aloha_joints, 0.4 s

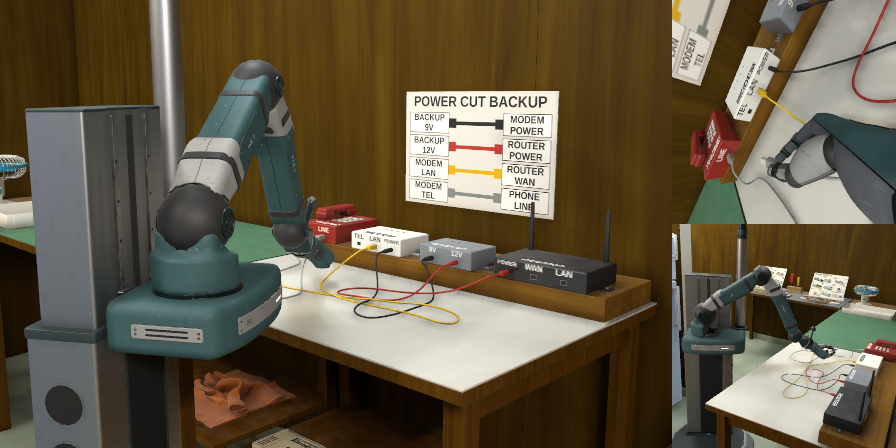R joints -89 47 107 -35 125, 54 684 74, -48 87 -9, 66 30 -69, 0, tips 18 37 125, 16 57 126, 7 45 63. Torso joints 575. Base. Camera 543 -1065 453, -23 96 -17, 97 24 -1
[-1.551, 0.821, 1.864, -0.611, 2.175, 0.00, 0.018, 0.037, 0.125, 0.016, 0.057, 0.126, 0.007, 0.045, 0.063, 0.575, 0.000, 0.000, 0.000]

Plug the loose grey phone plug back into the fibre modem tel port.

[-1.549, 0.845, 1.761, -0.468, 2.696, 0.00, 0.020, 0.054, 0.119, 0.019, 0.042, 0.120, 0.007, 0.045, 0.063, 0.575, 0.000, 0.000, 0.000]
